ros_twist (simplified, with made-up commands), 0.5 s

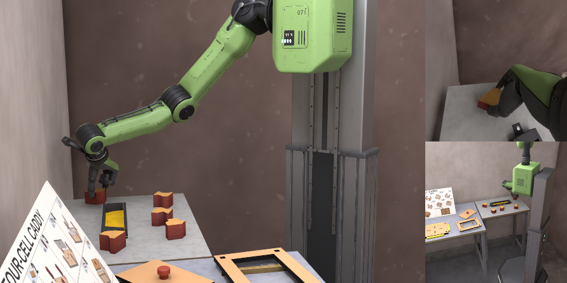R 363 -540 42, 5 -26 -97, -98 -21 1, 27, tips 15 18 124, 15 76 126, 6 44 65, -10 41 58. Base. Camera 1422 708 474, -78 -60 -17, -60 80 -1

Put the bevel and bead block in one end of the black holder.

twist: {linear: {x: -0.004, y: -0.001, z: 0.091}, angular: {x: -0.17, y: -0.08, z: 0.29}}
gripper: {position: 0.012}
thumb: {thumb_x: 0.000, thumb_y: 0.000, thumb_z: 0.000}
index: {index_x: 0.000, index_y: 0.000, index_z: 0.000}
middle: {middle_x: 0.000, middle_y: 0.002, middle_z: -0.005}
ring: {ring_x: 0.000, ring_y: 0.001, ring_z: -0.002}
cmd_vel: {linear: {x: 0.000, y: 0.000}, angular: {z: 0.000}}
